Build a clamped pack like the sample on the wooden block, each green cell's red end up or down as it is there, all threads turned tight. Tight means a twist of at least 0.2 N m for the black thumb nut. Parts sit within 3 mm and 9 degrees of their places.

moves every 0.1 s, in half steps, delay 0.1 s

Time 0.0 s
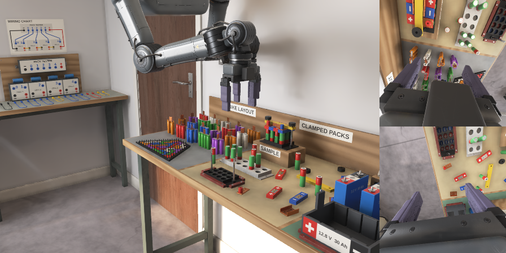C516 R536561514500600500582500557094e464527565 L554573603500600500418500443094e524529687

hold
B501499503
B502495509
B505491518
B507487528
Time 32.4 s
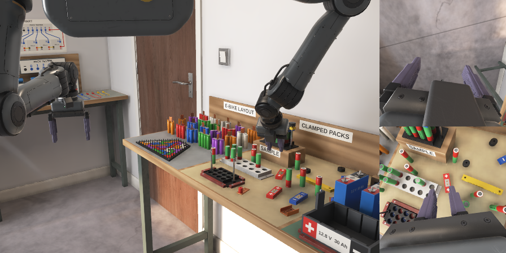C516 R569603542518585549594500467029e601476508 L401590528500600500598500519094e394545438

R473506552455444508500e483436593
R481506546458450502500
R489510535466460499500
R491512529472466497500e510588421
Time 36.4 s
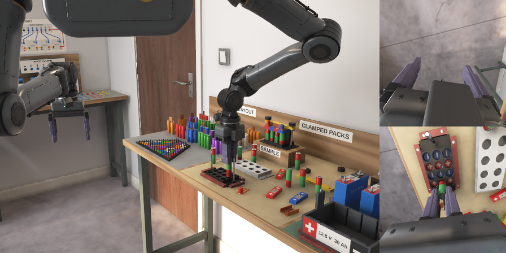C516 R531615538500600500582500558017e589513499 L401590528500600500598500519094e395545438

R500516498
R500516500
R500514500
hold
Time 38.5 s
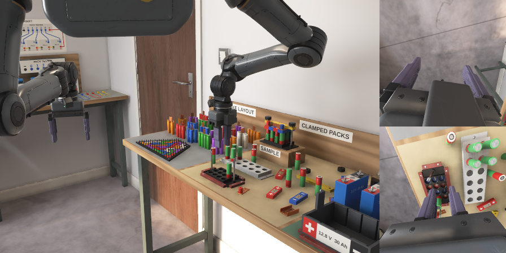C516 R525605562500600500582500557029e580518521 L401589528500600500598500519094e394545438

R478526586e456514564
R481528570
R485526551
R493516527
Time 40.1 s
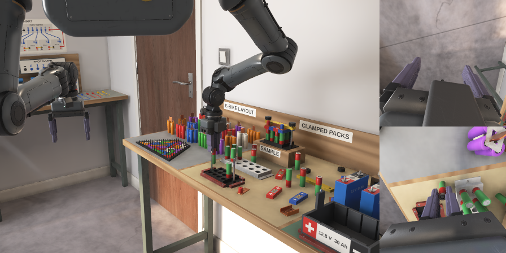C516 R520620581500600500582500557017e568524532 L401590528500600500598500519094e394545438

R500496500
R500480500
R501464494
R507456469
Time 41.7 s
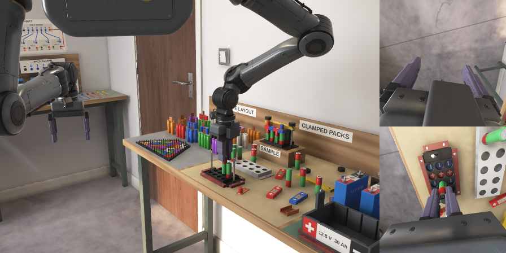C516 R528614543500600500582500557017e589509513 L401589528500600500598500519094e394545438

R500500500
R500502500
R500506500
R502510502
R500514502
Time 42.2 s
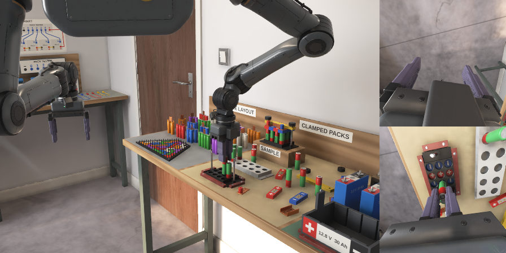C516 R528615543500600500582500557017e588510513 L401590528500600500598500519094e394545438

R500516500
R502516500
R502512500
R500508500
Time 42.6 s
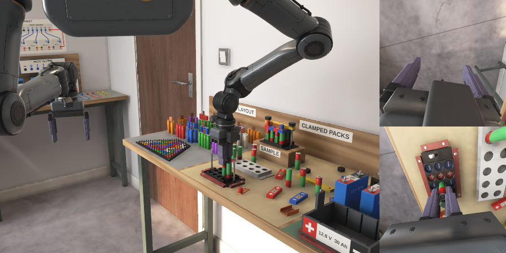C516 R528618543500600500582500557017e588511512 L401590528500600500598500519094e394545438

hold
hold
R502502500500500500510
R502502500500500500507
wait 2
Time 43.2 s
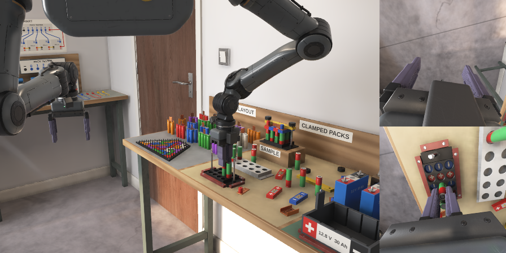C516 R528619543500600500582500557017e587512513 L401590528500600500598500519094e394545438

hold
R500502500
R500498500
R500482500
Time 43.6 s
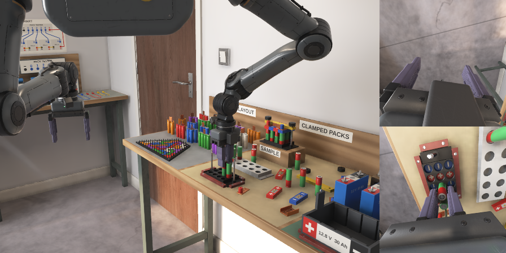C516 R528619543500600500582500557024e587512512 L401590528500600500598500519094e395545438

R500466504500504500505
R502462518500528500500
R503466534500556500500e498504504
R503478549500578500500
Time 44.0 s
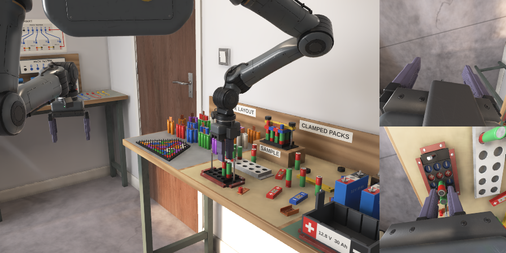C516 R528612546500600500590500544029e588510514 L401590528500600500598500519094e395545438

R505488555500592500500
R504494559500600500500
R506496559500602500500
R506498559500600500500
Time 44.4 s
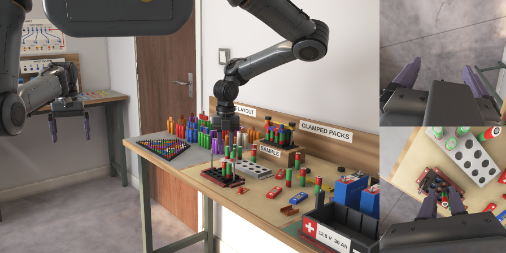C516 R530610558500600500597500474029e584515516 L401589528500600500598500519094e394545438

R506498561500600500500
R504500559498600500500e473520526
R505500557498598500500e478506538
R506502557500594498500e482502536
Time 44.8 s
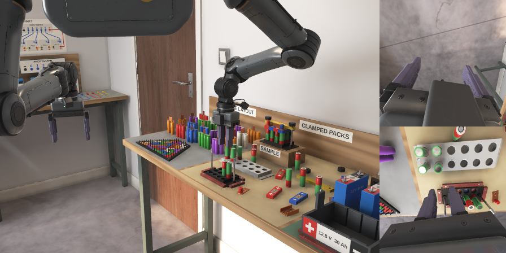C516 R531609571500600499552500414029e579519521 L401589528500600500598500519094e394545438

R507504553500590498500e481504532
R504508543500576500500e483504527
R503510532500556500500e484506519
R502508518500532500500
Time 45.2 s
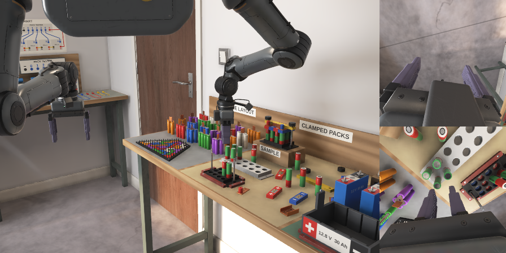C516 R532611582500600499492499400029e575520527 L401590528500600500598500519094e394545438

hold
hold
hold
R498512502
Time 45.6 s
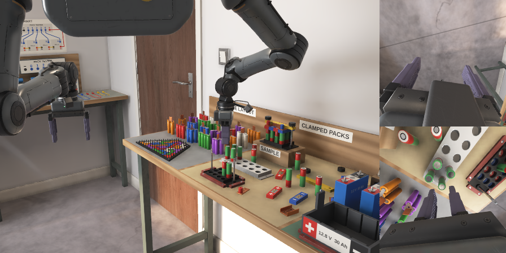C516 R532611583500600499483499402029e574520528 L401590528500600500598500519094e394545438

R498526502
R498532500
R500532498
R500520498
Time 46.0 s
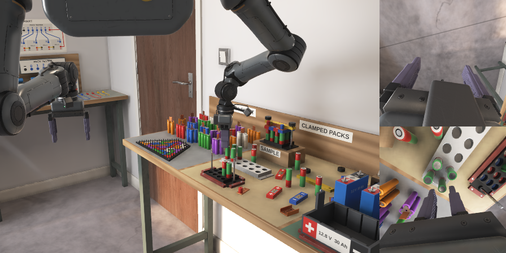C516 R532617583500600499483499401029e572523527 L401590528500600500598500519094e394545438

hold
hold
R502500500502500498480
hold
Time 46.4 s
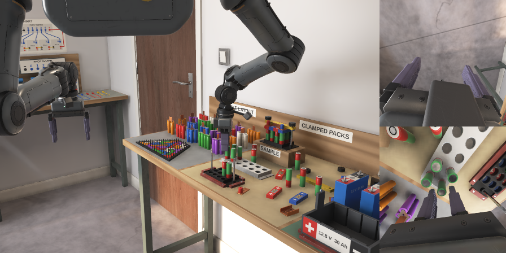C516 R532619583500600500483500401029e572523527 L401590528500600500598500519094e394545438

R500500500500500500500
hold
hold
hold
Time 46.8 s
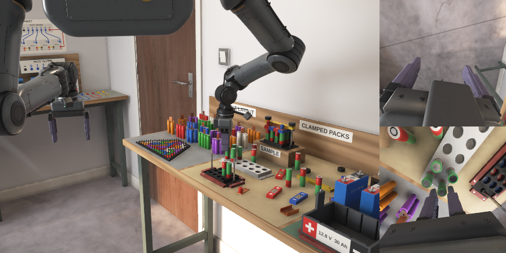C516 R532619583500600500483500401017e572523527 L401590528500600500598500519094e394545438

R498498500
R498482500
R500460500
R498442496
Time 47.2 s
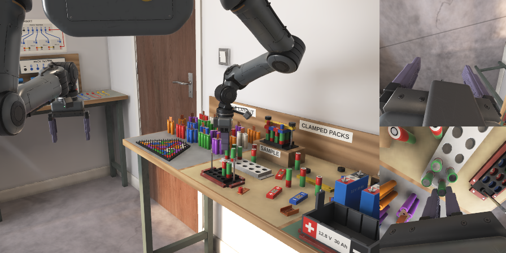C516 R532616583500600500483500401017e574521527 L401590528500600500598500519094e395545438

R497428490e531458513
R496414480e542436522
R493410467e544426520
R484442438e539432508
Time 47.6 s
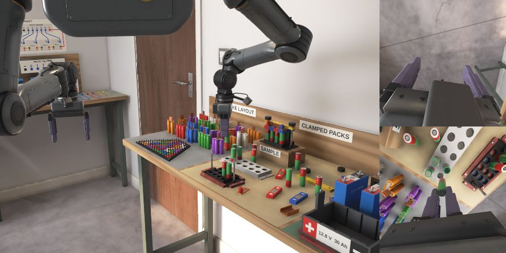C516 R531599580500600501483501401017e582509531 L401590528500600500598500519094e395545438

R477482409e533448495
R472512397e524476482
R474532401
R478550419
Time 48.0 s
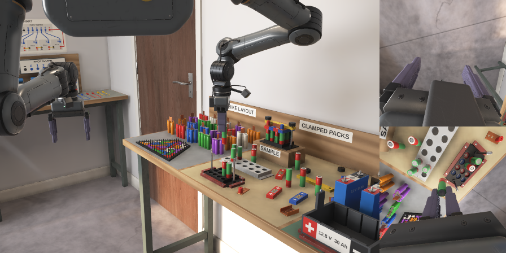C516 R526596561500600500483500401017e587503527 L401590528500600500598500519094e395545438

R484560440
R490560461
R494554477
R499542492
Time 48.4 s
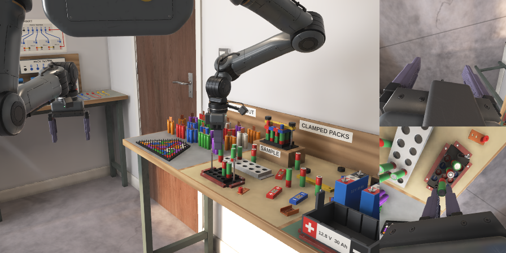C516 R522609548500600500483500401017e586509523 L401589527500600500598500519094e394545438

R500530498
R500514500
hold
hold
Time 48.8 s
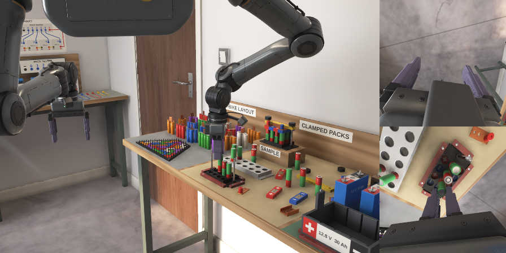C516 R522614548500600500483500401017e585510522 L401590528500600500598500519094e394545438

R500506500
R498512500
R498514500
R500514502
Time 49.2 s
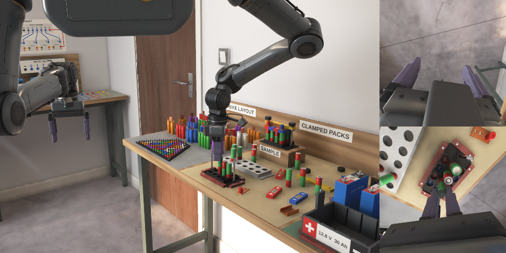C516 R522616548500600500483500401017e584512522 L401590528500600500598500519094e394545438

R500514500
R500512500
R500508500
hold
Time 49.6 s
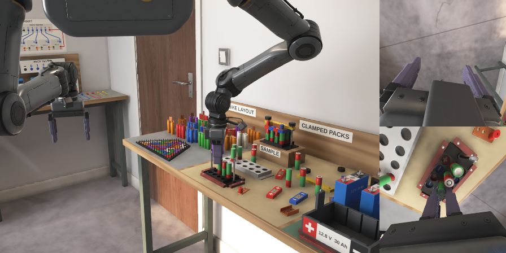C516 R522619548500600500483500401017e583513522 L401589528500600500598500519094e394545438

hold
R500504500500500500510
R500504500500500500507
hold
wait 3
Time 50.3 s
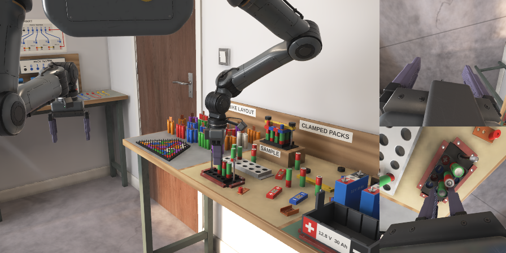C516 R522619548500600500483500401024e583513522 L401590528500600500598500519094e394545438

R500496500
R500482500
R504466502500502500505
R519458516500512500500
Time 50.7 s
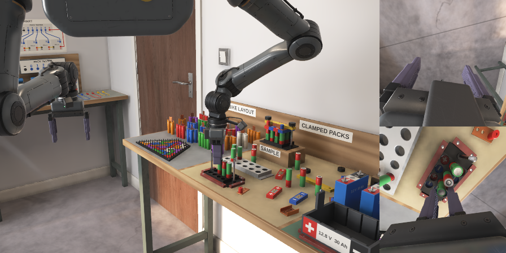C516 R522616548500600500483500402024e585511522 L401589527500600500598500519094e395545438

R537460530500524500500
R562472546500536500500
R579486558500548500500
R586494567500554500500
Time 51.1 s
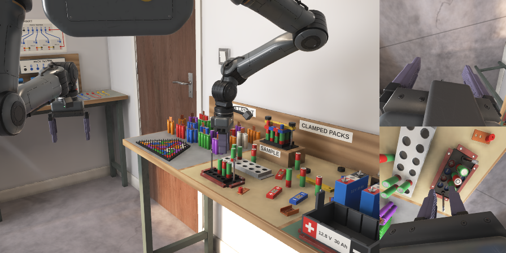C516 R533609556500600500461500408029e589503522 L401590528500600500598500519094e395545438

R586498567500552500500
R580502562500548500500
R573508555500544500500
R558516544500536500500
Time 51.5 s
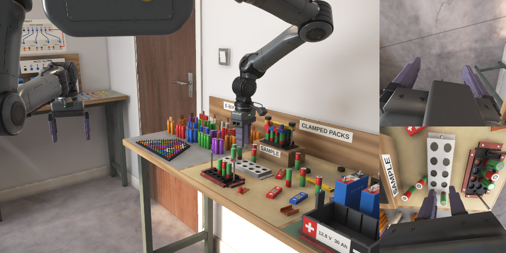C516 R551609570500600500429500430029e591499523 L401590528500600500598500519094e395545438

R543520532500528500500
R523514516
R506504505502504500500
hold
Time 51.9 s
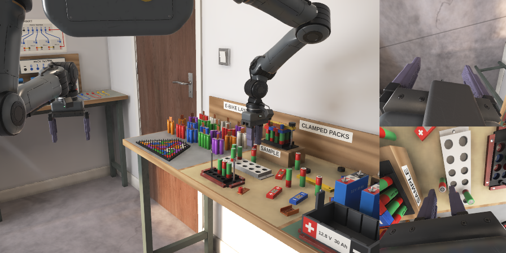C516 R559612576500600500418499442029e590501523 L401589528500600500598500519094e394545438

hold
R500514500
R500528500
R498534498
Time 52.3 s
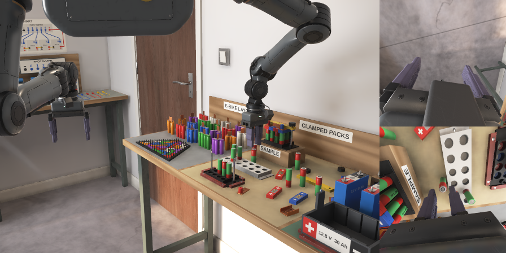C516 R559614576500600500418500443029e589503523 L401590528500600500598500519094e395545438

R500532498500500498480
R500520500
hold
hold
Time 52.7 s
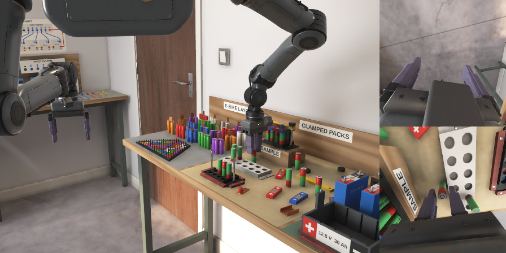C516 R559620576500600500418500443029e587505524 L401589527500600500598500519094e394545438

R500500500
hold
R500498500
R500482500
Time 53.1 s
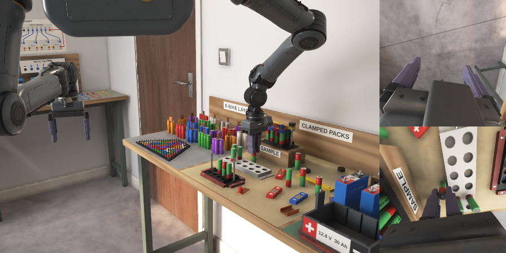C516 R559620576500600500418500443017e587505524 L401590528500600500598500519094e394545438

R496462498
R483446488
R464442476
R437452462
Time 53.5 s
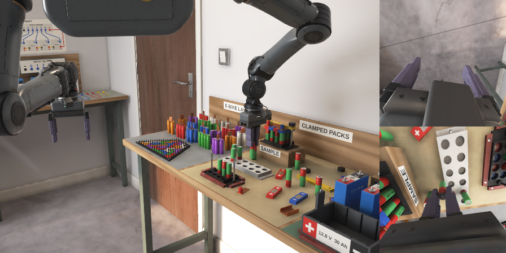C516 R554609573501600501418501443017e591499522 L401590528500600500598500519094e395545438

R415466449
R401478440
R401486440
R411500445
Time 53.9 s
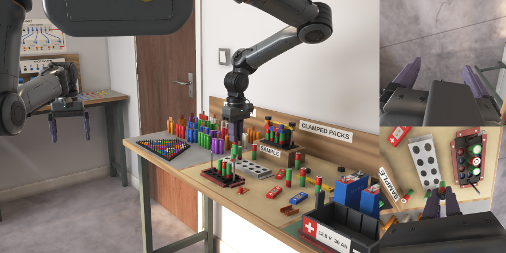C516 R534603561501600500418501443017e589503522 L401590527500600500598500519094e394545438

R422518452
R445538464
R466546481
R485540492
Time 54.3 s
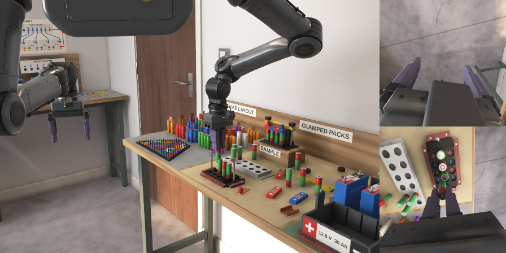C516 R521610553501600500418501443017e583513522 L401590527500600500598500519094e394545438

R498530498
R502516498
hold
hold
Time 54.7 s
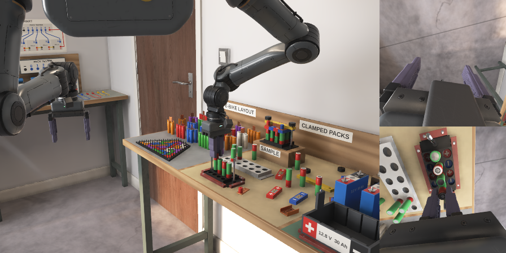C516 R521614552500600500418500443017e582515521 L401590528500600500598500519094e394545438

hold
R500506502
R500510504
R500514502
R500514500500498502500
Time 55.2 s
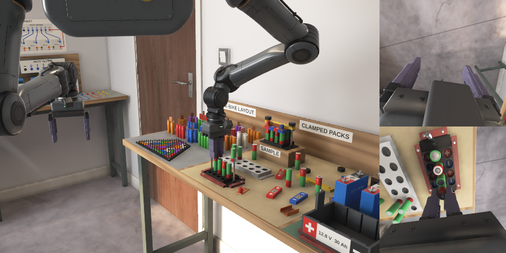C516 R521616553500600500418500443017e582516521 L401590528500600500598500519094e394545438

R500514500
R500514500500500500500
hold
R500502500
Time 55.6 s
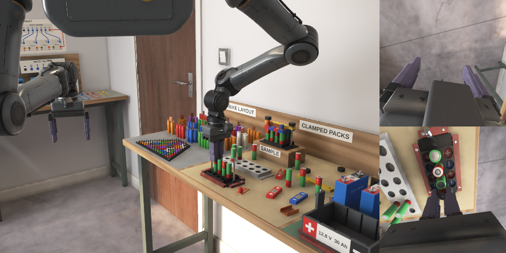C516 R521619553500600500418500442017e581517521 L401589528500600500598500519094e394545438

hold
hold
R500502500500500500510
R500502500500500500507
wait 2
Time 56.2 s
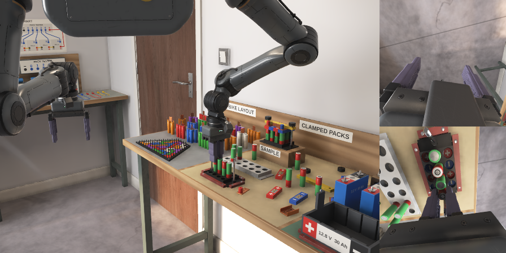C516 R521619553500600500418500442027e581517521 L401590528500600500598500519094e394545438

hold
hold
R500490500
R500474500
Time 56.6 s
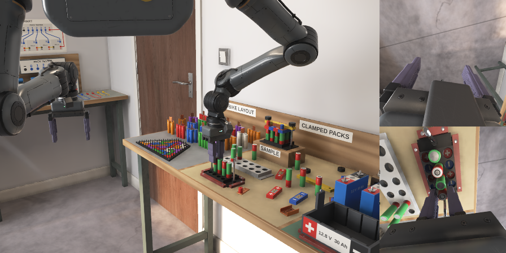C516 R521618553500600500418500442024e581516521 L401590528500600500598500519094e395545438

R504456504500498500505
R509442511500492500500
R526442527500480500500
R548454547500462500500
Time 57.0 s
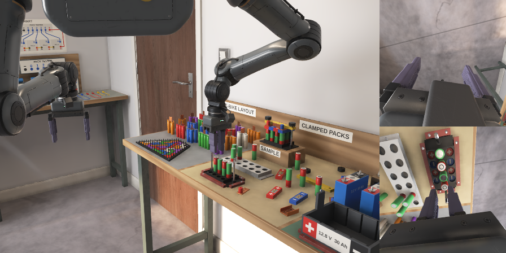C516 R523607556500600500423500436024e585510523 L401589528500600500598500519094e395545438

R562476562498448500500
R571500573498442500500
R569516571500442500500
R564522565502446500500
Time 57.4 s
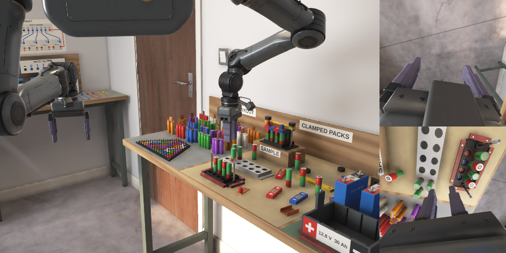C516 R538605571500600499456499410029e587504526 L401590528500600500598500519094e395545438

R555524556502454500500
R542528542500466500500
R526524525500478498500
R509512509
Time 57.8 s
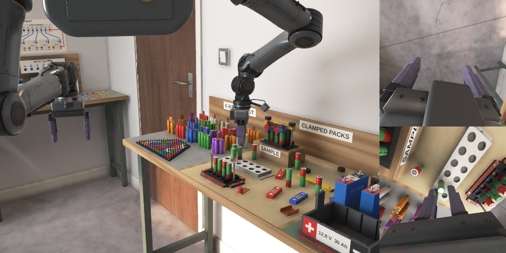C516 R548611580500600499482499402029e586505528 L401589528500600500598500519094e394545438

R502502502
hold
R500500500500500500500
R500500500
R500508500
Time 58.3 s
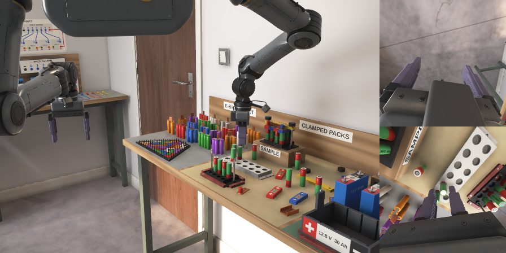C516 R548611580500600500483500401029e585505528 L401590528500600500598500519094e394545438

R498520500
R498530500
R498534500
R500528498500500500480
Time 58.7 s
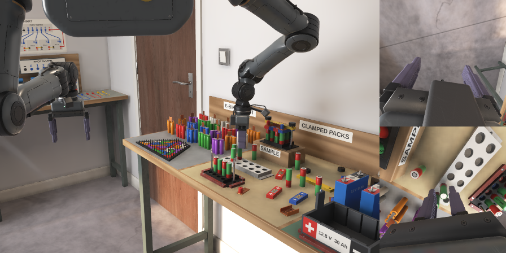C516 R548617581500600500483500402029e583508529 L401590528500600500598500519094e394545438

hold
hold
hold
hold
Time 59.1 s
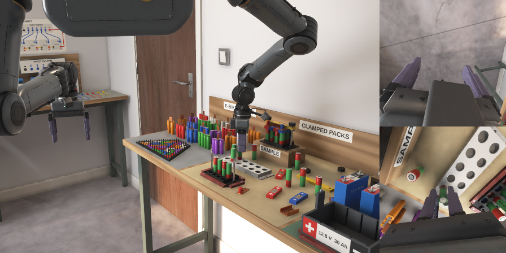C516 R548619580500600500483500401017e583509529 L401590528500600500598500519094e394545438

hold
R500490500
R500472500
R500450500
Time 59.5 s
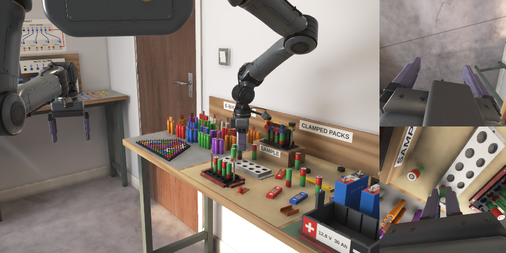C516 R548616580500600500483500402017e584508528 L401590528500600500598500519094e395545438

R499432494
R496418483
R493406471
R487424448
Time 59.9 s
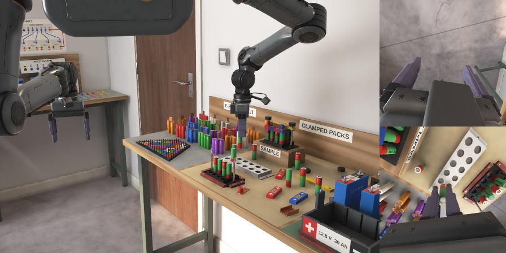C516 R547598577500600500483500402017e590497526 L401590528500600500598500519094e395545438

R482468418
R474508399
R472530395
R475544405
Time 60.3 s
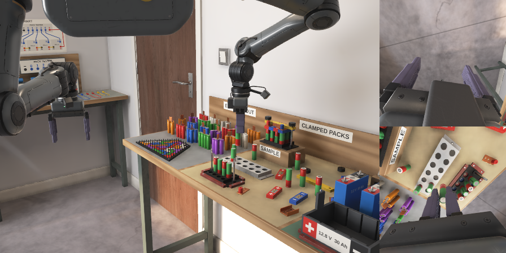C516 R542597556500600500483500402017e595490520 L401590528500600500598500519094e395545438

R482554418
R484556438
R490554459
R494546477
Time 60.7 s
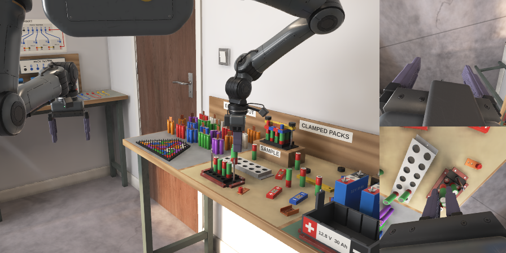C516 R538609542500600500483500402017e595495516 L401589528500600500598500519094e395545438

R499536492
R500522498
hold
hold
